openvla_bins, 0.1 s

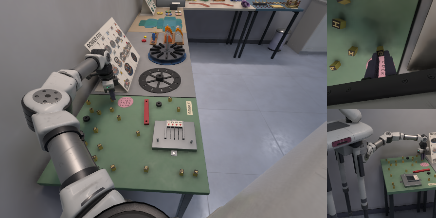R -269 -66 805, 0 70 72, -29 -69 67, 13. Base. Camera 574, 0 -69 -72

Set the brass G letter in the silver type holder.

135 125 118 128 136 136 23 128 128 128
